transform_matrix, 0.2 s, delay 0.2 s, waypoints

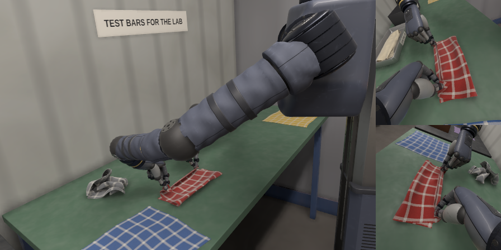R 440 -142 35, -29 12 -95, 53 85 -6, 0, tips 14 49 123, 16 58 125, 7 46 63, -10 42 56, -22 42 51. L 511 44 34, -30 10 -95, 16 99 5, 0, tips 18 -52 123, 15 -63 125, 6 -45 63, -10 -43 56, -22 -42 51. Base. Camera 156 809 530, 29 -90 -31, -96 -28 -9
right matrix: -0.799 0.528 -0.289 0.440 0.518 0.848 0.116 -0.142 0.306 -0.057 -0.950 0.035; gripper: 0.000; thumb: 0.014 0.049 0.123; index: 0.016 0.058 0.125; middle: 0.007 0.046 0.063; ring: -0.010 0.042 0.056; little: -0.022 0.042 0.051
left matrix: -0.943 0.155 -0.296 0.511 0.131 0.986 0.099 0.044 0.307 0.055 -0.950 0.034; gripper: 0.000; thumb: 0.018 -0.052 0.123; index: 0.015 -0.063 0.125; middle: 0.006 -0.045 0.063; ring: -0.010 -0.043 0.056; little: -0.022 -0.042 0.051
base: 0.000 0.000 0.000

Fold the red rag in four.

right matrix: -0.799 0.527 -0.291 0.440 0.521 0.847 0.104 -0.143 0.301 -0.069 -0.951 0.035; thumb: 0.019 0.081 0.105; index: 0.023 0.025 0.107; ring: -0.010 0.041 0.057; little: -0.021 0.042 0.052
left matrix: -0.945 0.153 -0.289 0.511 0.126 0.986 0.109 0.046 0.302 0.067 -0.951 0.035; gripper: 0.001; thumb: 0.020 -0.081 0.105; index: 0.022 -0.029 0.108; ring: -0.011 -0.043 0.055; little: -0.021 -0.040 0.052
base: 0.000 0.000 0.001
